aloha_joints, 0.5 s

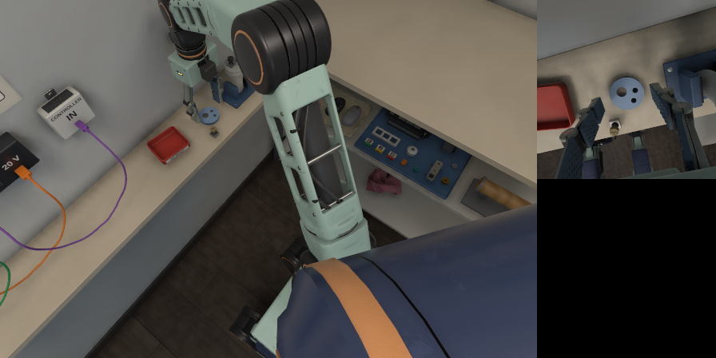R joints 24 32 5 88 -3 60 -18, 533 -188 47, -1 0 -100, 0 -100 0, 72. Torso joints 230. Base. Camera 44 178 756, 28 -37 -89, -79 -61 0
[0.421, 0.557, 0.091, 1.541, -0.057, 1.051, -0.312, 0.52, 0.230, 0.000, 0.000, 0.000]

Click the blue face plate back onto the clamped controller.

[0.420, 0.582, 0.088, 1.567, -0.059, 0.999, -0.311, 0.52, 0.231, 0.000, 0.000, 0.000]
